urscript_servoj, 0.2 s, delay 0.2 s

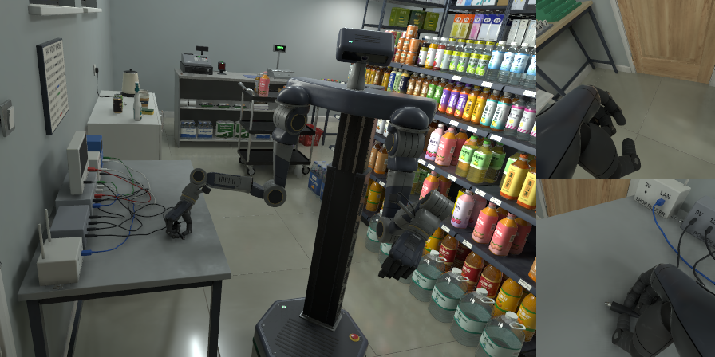R joints 31 11 26 85 32 -73 -30, 423 -437 -5, 15 32 -93, 91 -40 1, 3, tips 18 33 105, 18 58 107, 7 44 74, -10 40 66, -22 39 60. L joints 32 16 -1 113 34 -100 -9, 440 270 155, 1 -35 -94, -100 0 -1, 10, tips 18 -29 106, 18 -65 108, 6 -44 74, -10 -40 66, -21 -39 60. Torso joints 614. Base. Camera 1395 348 752, -84 -40 -37, -46 88 10
servoj([0.5342, 0.1927, 0.4523, 1.4829, 0.5548, -1.2699, -0.5217]) # right
rq_move(248) # right
set_thumb([0.018, 0.033, 0.105]) # right
set_index([0.018, 0.058, 0.107]) # right
set_middle([0.007, 0.044, 0.074]) # right
set_ring([-0.010, 0.040, 0.066]) # right
set_little([-0.022, 0.039, 0.060]) # right
servoj([0.5525, 0.2789, -0.0230, 1.9704, 0.5893, -1.7384, -0.1534]) # left
rq_move(228) # left
set_thumb([0.018, -0.029, 0.106]) # left
set_index([0.018, -0.065, 0.108]) # left
set_middle([0.006, -0.044, 0.074]) # left
set_ring([-0.010, -0.040, 0.066]) # left
set_little([-0.021, -0.039, 0.060]) # left
set_torso([0.614])
set_base([0.000, 0.000, 0.0000])

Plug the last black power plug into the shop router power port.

servoj([0.5336, 0.1889, 0.4525, 1.4667, 0.5527, -1.2618, -0.5261]) # right
rq_move(255) # right
set_thumb([0.019, 0.049, 0.097]) # right
set_index([0.021, 0.043, 0.098]) # right
set_middle([0.007, 0.044, 0.071]) # right
set_ring([-0.010, 0.040, 0.063]) # right
set_little([-0.021, 0.040, 0.058]) # right
servoj([0.5507, 0.2813, -0.0244, 1.9704, 0.5876, -1.7395, -0.1501]) # left
set_base([0.000, 0.000, 0.0002])
